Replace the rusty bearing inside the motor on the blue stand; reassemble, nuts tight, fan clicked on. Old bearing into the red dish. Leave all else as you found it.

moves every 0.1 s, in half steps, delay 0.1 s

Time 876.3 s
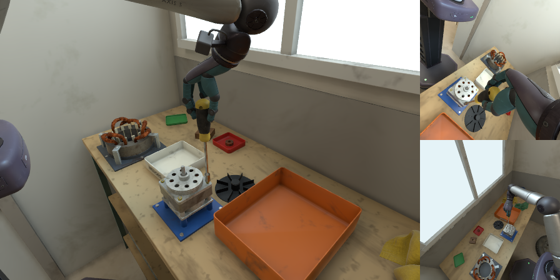C531 R494556375500600499420501560026t515525625i524566625m507568625r490543556l478542551e434480353

R496500500
R496500500
R497502501
R498502499
R498502499
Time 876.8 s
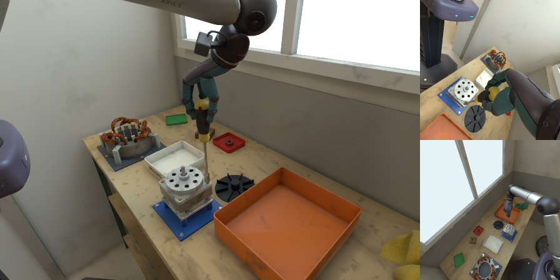C531 R493557375500600499420501560026t515525625i524566625m507568625r490543556l478542551e434479353

R498502499
R496504498
hold
R498498499
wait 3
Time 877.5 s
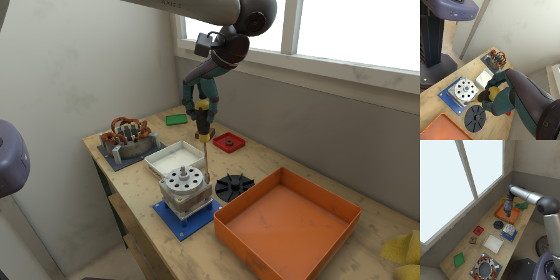C531 R493557375500600499420501560026t515525624i524565625m507567625r490543556l478542551e434480353

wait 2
Rt501520495i499491498m499489496
R496498500500504500500t502524493i499489497m499487495
R496500500500512500500t502525492
R496500500500520500500
R498500499500530500500
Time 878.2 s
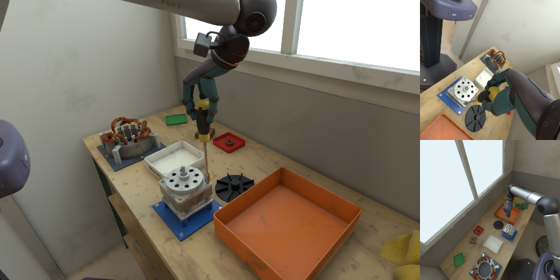C531 R493557375500600499422501562026t515526624i524565625m506567625r490543556l478542551e434479353

R498498499500538500500
R499498497500546500500
R498500499500550500500
R498500499500552500500
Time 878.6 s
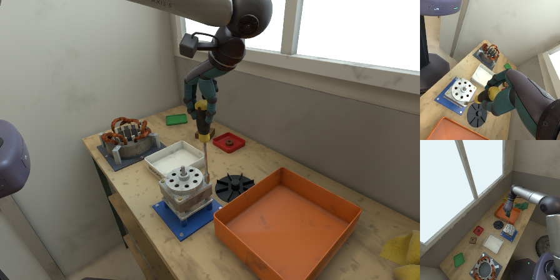C531 R493557375500600499435501576026t515526624i524565625m506567625r490543556l478542551e432477352

R498498499501554498500
R498498499501554498500
R499498497501554498500
R498500499500554500500
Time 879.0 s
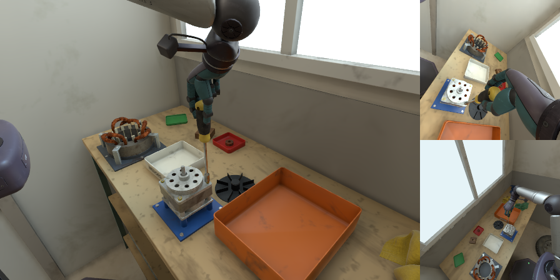C531 R494557375500600499459501591026t515526624i524565625m506567625r490543556l478542551e428473350

R499500497500554500500
R498498499500552500500
R498496499500552500500
R498498499498552499500
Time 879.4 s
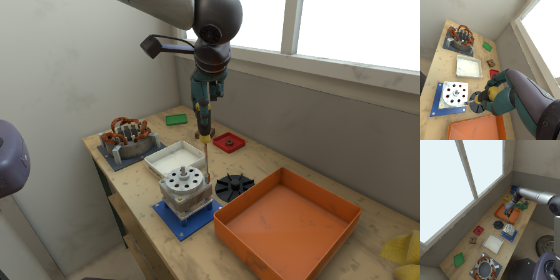C531 R494558375499600499485501599026t515526624i524565625m506567625r490543556l478542551e423469350

R499498497498554499500
R499500497499552497500
R498500499501542498500
R498502499501530498500
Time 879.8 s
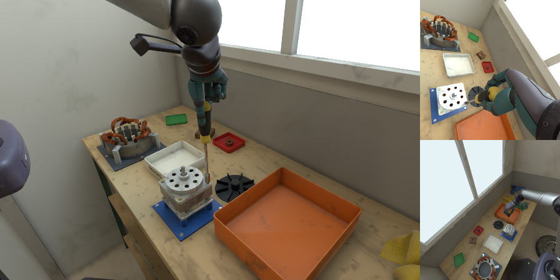C531 R494558375499600499513501599026t515526624i524565625m506567625r490543556l478542551e418464350

R498502499500514500500
R498500499500500500500
R496500498500492500500
R496500498500488500500
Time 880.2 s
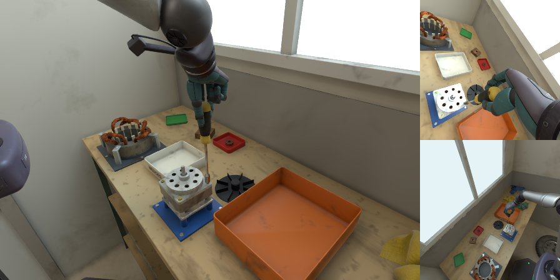C531 R494558375499600499521501598026t515526624i524565625m506567625r490543556l478542551e415463351

R496498498
hold
hold
hold
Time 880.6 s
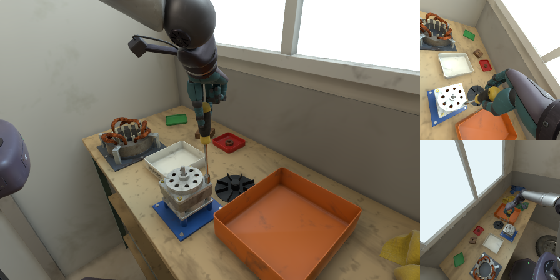C531 R494558375499600499516501599026t515526624i524565625m506567625r490543556l478542551e416464350

R497500501
R496500500500504500500t502523493
R496502500500524500500t502522494
R496502500500552500500t502521494i498490497m500488496
R497502501498588499500
R497502501498616499500t502520494i498491497m500489496
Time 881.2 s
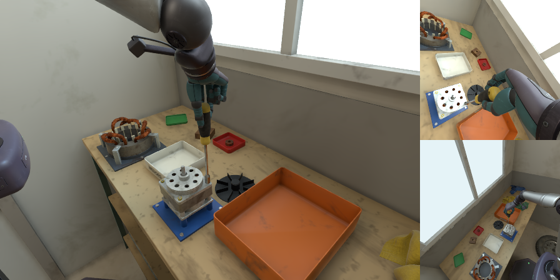C531 R494558375499600500525501597026t515526625i524565625m506567625r490543556l478542551e415462351

R497502501498630499500
R498500499500630500500
R499498497501622498500
R499498497501610498500
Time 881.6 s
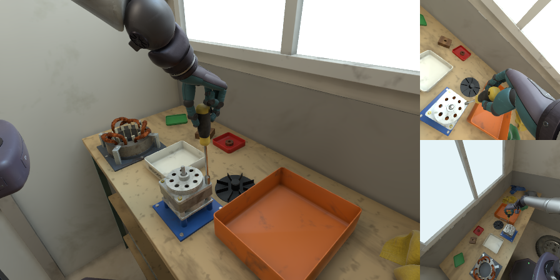C531 R494559375498600499576502565026t515525625i524565625m507567625r490543556l478542551e404457357

R499498497499600497500
R500498500499592497500
R500496500499592497500e468522633
R501498498499592497500
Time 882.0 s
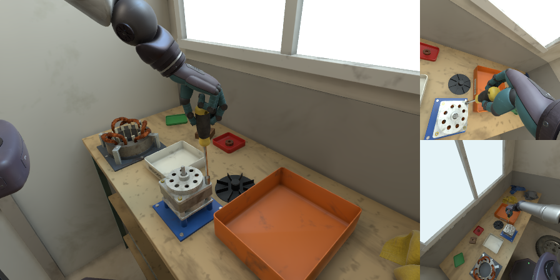C531 R494559375498600501599502515026t515525625i524565625m507567625r490543556l478542551e397455369

R502496496498596499500
R502496496498610499500
R502494496496626498500
R501494498496640498500
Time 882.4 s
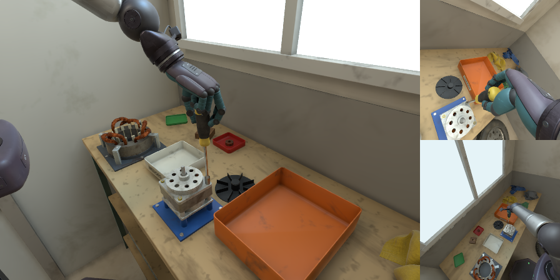C531 R494560375498600502594503466026t515525624i524565625m507567625r490543556l478542551e393462392

R498494499496650498500
R498494499496654498500
R497494497496654500500
R495498496497654501500
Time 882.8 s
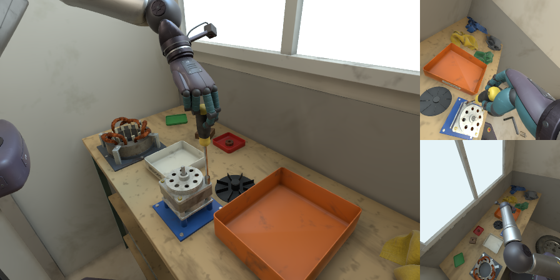C531 R494559374500600502556502417026t515525624i524565625m507567625r490543556l478542551e395485418

R495500496498654504500
R494500495498640504500
R495500496498618504500
R495500496500582504500
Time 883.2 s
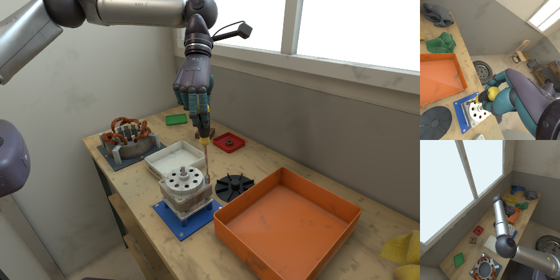C531 R494559374502600501471502404026t515525624i524565625m507567625r490543556l478542551e412500419

hold
R495500498501522503500
hold
hold
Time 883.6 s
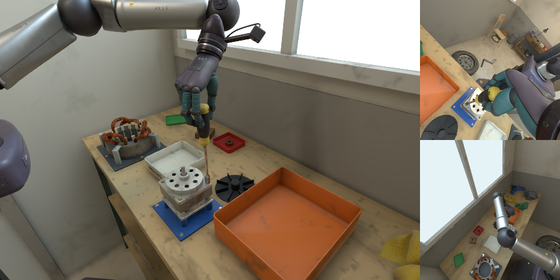C531 R494559374501600500440501420026t515525624i524565625m507567625r490543556l478542551e421504414

hold
Rt502517496i499493498m499491497
Rt501507499i500497499m500496499
Rt500499500i500501500m500501500
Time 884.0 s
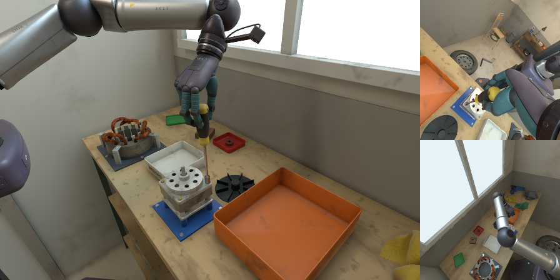C531 R494559374501600500439501421026t515525625i524565625m506567625r490543556l478542551e421504414

Rt500497500i500503500m500503500
Rt500496500i500505500m500505500
R499498497t500492500i500510500m500509500r500498504l500499503
Rt500494500m500506500
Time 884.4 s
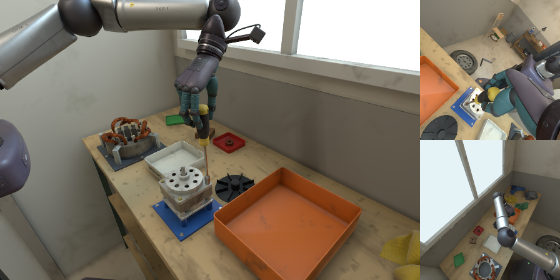C531 R493559374501600500439501421034t515521625i524569625m506571625r490543556l478542551e421504414

Rt500497500r500498507l501498506
Rr500500504l500499503
Rr500500504l500500503
R498498499500498500500r500500502l500500502
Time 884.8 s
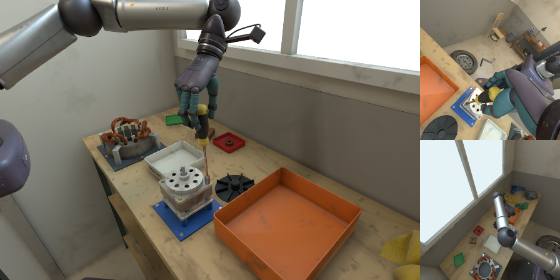C531 R494559374501600500439500421045t515517625i524576625m506576625r490541562l478540556e421504414

R498498499503480499500r500500502e483498512
R498496499508454497500r500500502
R498496499511416496500l501500501
R498494499512384497500r500499501
